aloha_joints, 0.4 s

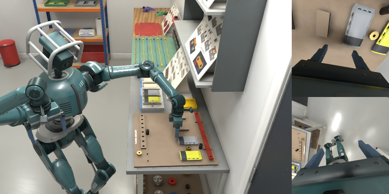R joints 150 58 -111 100 -53 115 -118, 348 -305 402, 0 1 -100, -30 -95 -1, 110. L joints 99 47 -114 72 -78 75 61, 551 350 64, 0 0 -100, 62 -78 0, 78. Torso joints 393. Base. Camera 1092 -704 1094, -48 67 -56, 81 59 1
[1.721, 0.818, -1.986, 1.250, -1.368, 1.315, 1.058, 0.71, 2.626, 1.008, -1.941, 1.739, -0.927, 2.001, -2.067, 1.00, 0.393, 0.000, 0.000, 0.000]

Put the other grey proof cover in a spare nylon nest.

[1.723, 0.821, -1.986, 1.255, -1.369, 1.314, 1.060, 0.71, 2.628, 1.005, -1.941, 1.741, -0.926, 2.004, -2.065, 1.00, 0.393, 0.054, 0.014, 0.000]
